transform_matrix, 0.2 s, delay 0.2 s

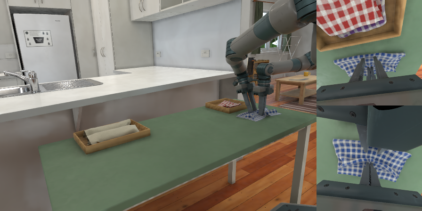R 455 -155 14, 1 0 -100, -5 -100 0, 2. L 519 -160 22, -40 2 -92, -5 -100 0, 32. Base. Camera -260 1013 413, 82 -51 -25, -54 -84 -5
right matrix: 0.999 -0.047 0.006 0.455 -0.047 -0.999 0.001 -0.155 0.006 -0.001 -1.000 0.014; gripper: 0.002
left matrix: 0.914 -0.054 -0.402 0.519 -0.049 -0.999 0.022 -0.160 -0.403 -0.001 -0.915 0.022; gripper: 0.032
base: 0.000 0.000 0.000

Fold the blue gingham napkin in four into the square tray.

right matrix: 0.999 -0.048 0.004 0.455 -0.048 -0.999 -0.001 -0.155 0.004 0.001 -1.000 0.012; gripper: 0.004
left matrix: 0.914 -0.054 -0.402 0.519 -0.049 -0.999 0.023 -0.160 -0.403 -0.001 -0.915 0.021; gripper: 0.035
